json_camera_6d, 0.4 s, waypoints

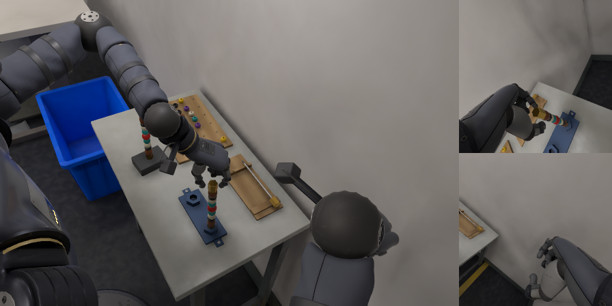R 184 154 566, -6 67 74, 78 -43 45, 21, tips 16 22 106, 17 73 107, 6 44 74, -10 40 66, -22 39 59. L -42 75 842, -5 66 75, -100 -2 -6, 18, tips 16 -24 125, 15 -70 126, 6 -43 74, -10 -40 66, -22 -39 59. Base. Camera 895, 6 -67 -74
{"right": {"position": [0.184, 0.154, 0.566], "rotation": [-0.621, -0.605, 0.498, 0.781, -0.428, 0.454], "gripper": 0.021, "thumb": [0.016, 0.022, 0.106], "index": [0.017, 0.073, 0.107], "middle": [0.006, 0.044, 0.074], "ring": [-0.010, 0.040, 0.066], "little": [-0.022, 0.039, 0.059]}, "left": {"position": [-0.042, 0.075, 0.842], "rotation": [0.024, 0.753, -0.657, -0.998, -0.018, -0.056], "gripper": 0.018, "thumb": [0.016, -0.024, 0.125], "index": [0.015, -0.070, 0.126], "middle": [0.006, -0.043, 0.074], "ring": [-0.010, -0.040, 0.066], "little": [-0.022, -0.039, 0.059]}, "base": [0.000, 0.000, 0.000]}

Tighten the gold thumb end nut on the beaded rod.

{"right": {"position": [0.185, 0.155, 0.565], "rotation": [-0.621, -0.606, 0.497, 0.781, -0.428, 0.454], "gripper": 0.021, "thumb": [0.016, 0.023, 0.106], "index": [0.017, 0.073, 0.107], "middle": [0.006, 0.044, 0.073], "ring": [-0.010, 0.040, 0.065], "little": [-0.021, 0.039, 0.059]}, "left": {"position": [-0.041, 0.075, 0.841], "rotation": [0.751, 0.524, -0.401, -0.658, 0.548, -0.517], "gripper": 0.018, "thumb": [0.016, -0.023, 0.125], "index": [0.015, -0.070, 0.126], "middle": [0.006, -0.043, 0.074], "ring": [-0.010, -0.041, 0.066], "little": [-0.022, -0.039, 0.060]}, "base": [0.000, 0.000, 0.000]}
